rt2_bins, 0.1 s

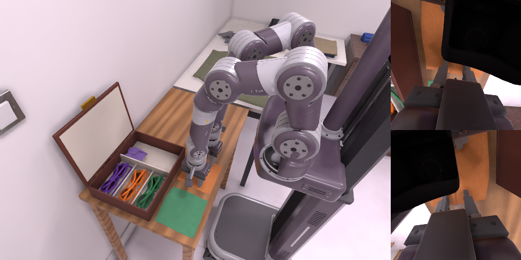R 308 59 14, 1 7 -100, 100 -8 0, 37. L 316 166 14, 0 -7 -100, -100 8 0, 37. Base. Camera 160 666 813, 23 -67 -70, -93 -37 5

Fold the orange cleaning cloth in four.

0 128 128 128 128 128 128 156 128 127 128 128 128 128 154 128 128 128
